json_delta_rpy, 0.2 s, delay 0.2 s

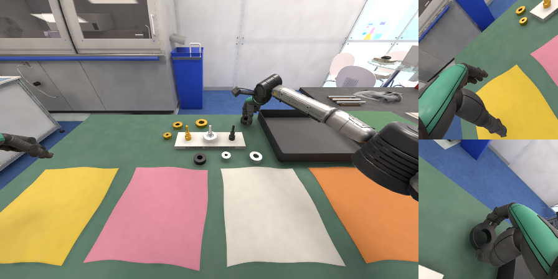R 754 -182 32, 0 -1 -100, 100 0 0, 48, tips 15 15 124, 24 79 126, 6 77 126, -10 42 57, -21 41 52. L 361 393 149, 0 0 -100, -100 0 0, 96, tips 15 12 123, 21 -106 124, 4 -106 125, -13 -107 122, -28 -104 102. Base. Head 0 28. Camera 191 0 395, 75 0 -66, 0 -100 0

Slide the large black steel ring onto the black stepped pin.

{"right": {"position": {"x": -9.9, "y": 6.9, "z": 27.2}, "grip": 0.35}}
